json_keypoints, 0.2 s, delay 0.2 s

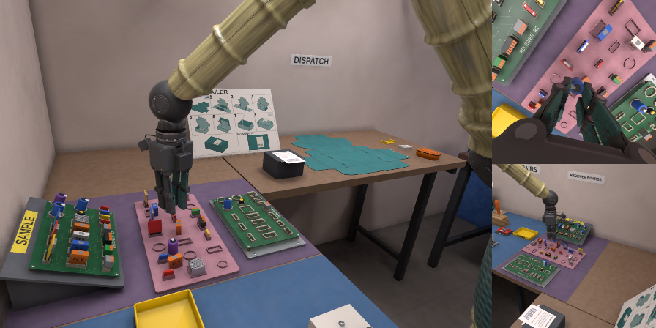R 794 -254 99, 1 0 -100, -65 -76 0, 20. Base. Camera 650 370 448, -3 -93 -37, -100 1 6
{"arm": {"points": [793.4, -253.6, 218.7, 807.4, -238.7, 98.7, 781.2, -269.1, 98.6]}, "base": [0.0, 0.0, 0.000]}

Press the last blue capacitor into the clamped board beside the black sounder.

{"arm": {"points": [777.6, -277.0, 221.5, 781.9, -268.4, 101.5, 774.0, -287.0, 101.6]}}
